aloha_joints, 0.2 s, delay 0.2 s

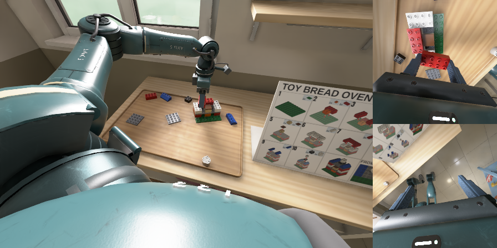R joints -21 137 35 106 -47 83 -143, 396 -264 330, 0 0 -100, 0 -100 0, 110. L joints 103 52 -112 88 -81 79 -24, 507 309 121, -1 -1 -100, -85 -53 1, 62. Torso joints 369. Base. Head 40 48. Camera 90 51 495, 52 43 -74, 64 -77 0
[1.798, 0.902, -1.948, 1.543, -1.414, 1.381, -0.419, 0.57, -0.358, 2.393, 0.615, 1.853, -0.815, 1.457, -2.499, 1.00, 0.369, 0.000, 0.000, 0.000, 0.697, 0.833]

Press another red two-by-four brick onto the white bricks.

[1.774, 0.914, -1.957, 1.455, -1.416, 1.369, -0.236, 0.48, -0.359, 2.392, 0.614, 1.854, -0.816, 1.456, -2.498, 1.00, 0.369, 0.000, 0.000, 0.000, 0.697, 0.833]
